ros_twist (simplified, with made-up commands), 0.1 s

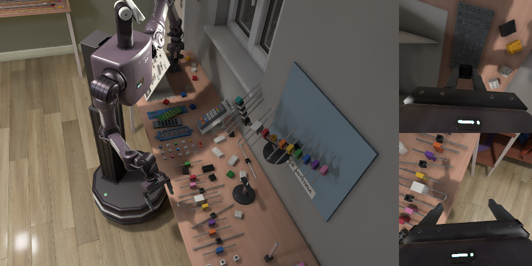R 437 -399 109, 45 -19 -88, -39 -92 0, 110. L 12 667 88, 0 0 -100, 61 79 0, 30. Base. Camera 797 -1141 1448, -20 66 -73, 92 37 9

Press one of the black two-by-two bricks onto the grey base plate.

right_twist: {linear: {x: 0.000, y: 0.000, z: 0.000}, angular: {x: 0.00, y: 0.00, z: 0.00}}
right_gripper: {position: 0.110}
left_twist: {linear: {x: -0.169, y: 0.145, z: 0.003}, angular: {x: -0.04, y: 0.03, z: -0.33}}
left_gripper: {position: 0.020}
cmd_vel: {linear: {x: 0.000, y: 0.000}, angular: {z: 0.00}}
